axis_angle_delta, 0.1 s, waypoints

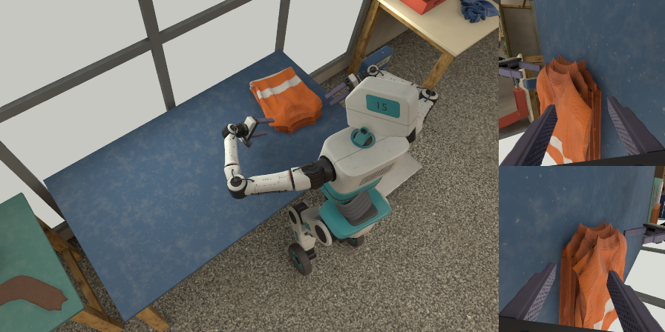R 476 -188 77, 8 86 -50, 9 49 87, 74. L 475 194 78, 8 -87 -49, -9 48 -87, 73. Base. Camera -464 851 1684, 42 -25 -87, -47 -88 3

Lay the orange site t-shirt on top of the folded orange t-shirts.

right position: 1.8 1.3 -1.5; rotation: -0.64 -0.31 0.70 0.2
left position: 1.8 -0.9 -1.5; rotation: 0.60 -0.33 -0.73 0.2
base: 0.1 0.0 0.0
